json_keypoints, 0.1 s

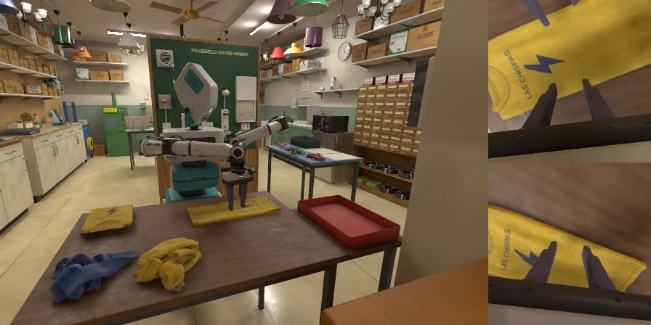R 489 100 859, -9 -1 -100, 19 -98 -1, 51. L 349 137 858, 18 -4 -98, -26 -97 0, 51. Base. Camera 1429 -247 1306, -90 36 -24, 37 93 0
{"right": {"points": [499.7, 100.2, 978.1, 482.1, 134.3, 859.0, 495.4, 65.0, 858.1]}, "left": {"points": [327.9, 142.3, 976.2, 339.9, 102.9, 858.1, 358.4, 171.3, 858.4]}, "base": [0.0, 0.0, 0.000]}

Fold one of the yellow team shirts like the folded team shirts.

{"right": {"points": [497.4, 111.2, 973.3, 486.9, 146.8, 853.8, 490.4, 76.3, 853.4]}, "left": {"points": [314.3, 127.6, 970.0, 336.9, 89.5, 853.0, 345.8, 159.9, 853.3]}}
